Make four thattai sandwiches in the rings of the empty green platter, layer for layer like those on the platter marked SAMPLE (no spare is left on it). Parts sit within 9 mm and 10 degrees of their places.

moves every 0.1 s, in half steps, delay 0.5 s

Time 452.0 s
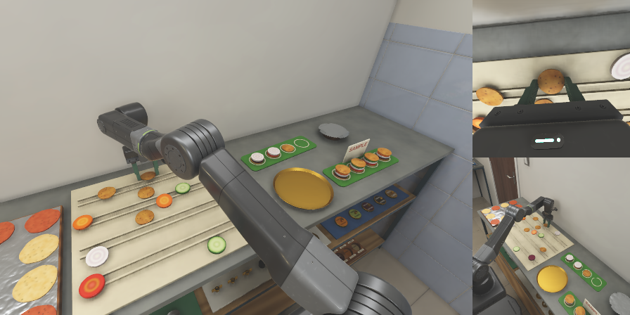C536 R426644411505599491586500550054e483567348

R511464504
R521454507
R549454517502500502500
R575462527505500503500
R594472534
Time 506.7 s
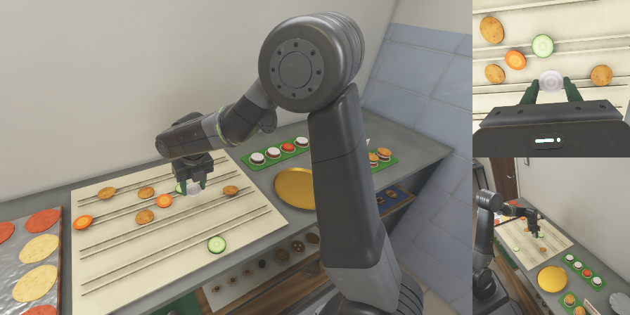C536 R477632386493599509586502551050e529516326

R579498569497500496500
R579498569
R578500571500500498500
R578500571498500498500
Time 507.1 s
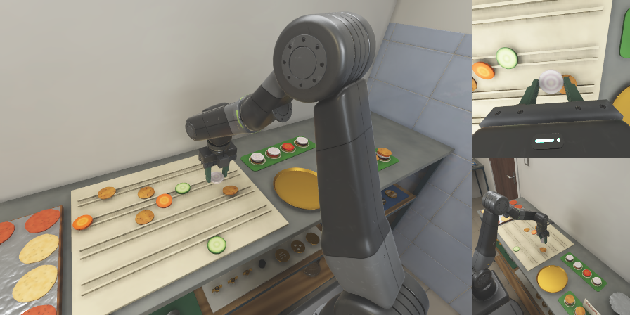C536 R492632400494600507586502550050e533517333

R578498571
R578498571500500498500
R577498569499500496500
R577500569497500496500
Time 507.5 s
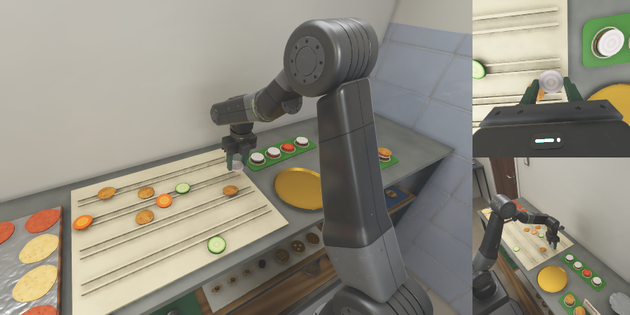C536 R511632418496600505586501550050e540520345

R578500571
R578500571500500498500
R577502569500500498500
R575506569498500498500
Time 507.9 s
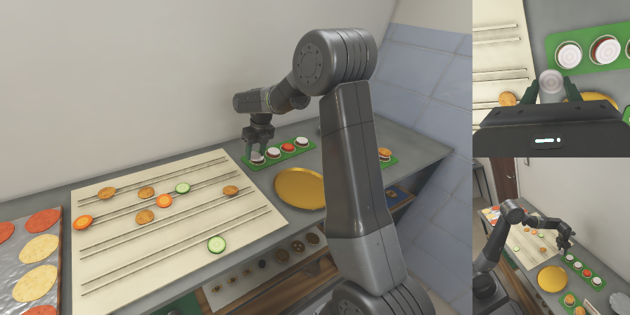C536 R528632434497600504586501550050e545525355

R573514566
R568518560500500498500
R554520548500500498500
R538522535500500498500
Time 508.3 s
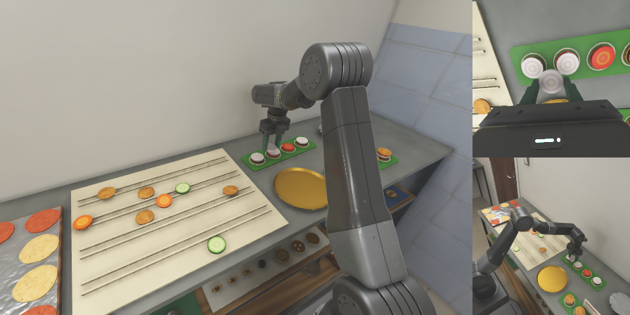C536 R545632450498600502586501550050e552533367

R523518519
R511512508
hold
R500500498
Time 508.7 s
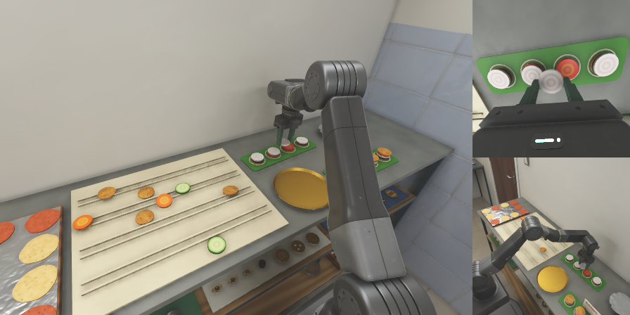C536 R560635464499600500586501550050e558545378

hold
R500498498
hold
hold
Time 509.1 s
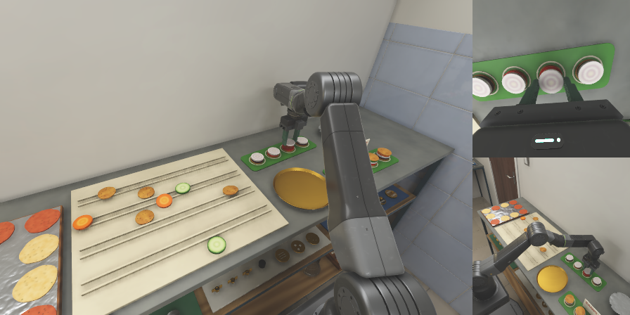C536 R565639468500600500586500550050e559549381

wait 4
R497498494
R495498495
hold
hold
hold
R500506498
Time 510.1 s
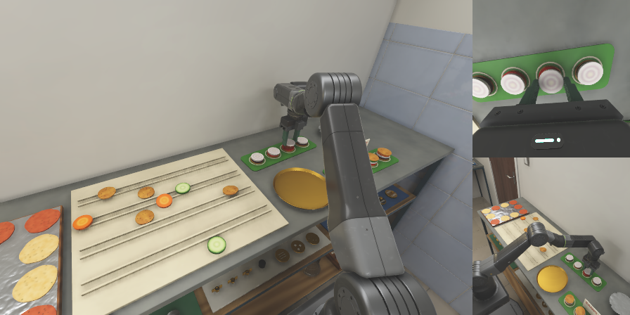C536 R565639468500600500586500550050e559549381

R500516498
R499518496
R499510496500500500515
R500502498
hold
